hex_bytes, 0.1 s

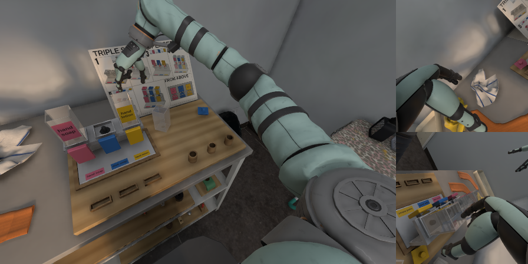R -180 264 420, -14 98 12, -70 -1 -72, 41, tips 13 3 105, 13 75 105, 5 37 62. L -510 128 125, 0 100 0, 51 0 -86, 81, tips 13 10 103, 18 -89 104, 3 -90 105. Base. Head -31 41. Camera 1368, 5 74 67, 100 -7 0

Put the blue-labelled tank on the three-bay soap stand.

82875C85C79E7486F37DB800800800800800800800800800800800800800800800000800800800800800800800800800800800800800800
